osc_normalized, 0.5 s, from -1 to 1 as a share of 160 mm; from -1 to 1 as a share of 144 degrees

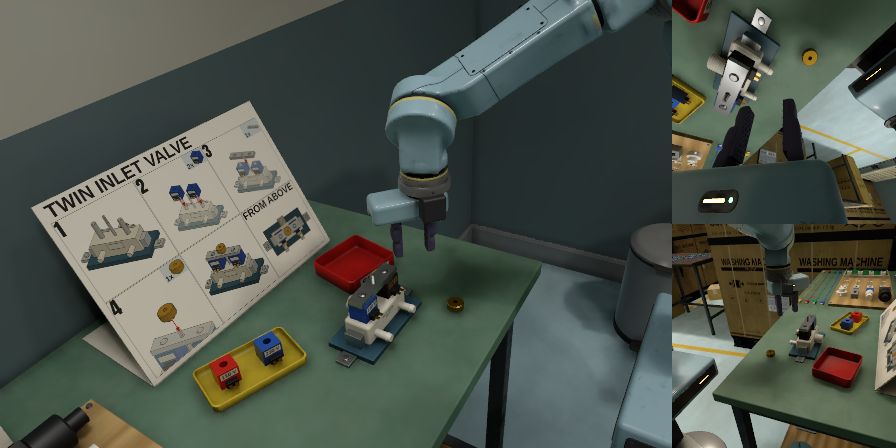R 470 212 138, -1 1 -100, -70 -72 0, 36. Base. Camera 160 803 603, 53 -66 -53, -82 -57 -11

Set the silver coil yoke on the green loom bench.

[0.208, 0.290, -0.091, 0.000, 0.001, -0.256, 0.01, 0.000, 0.000, 0.000]
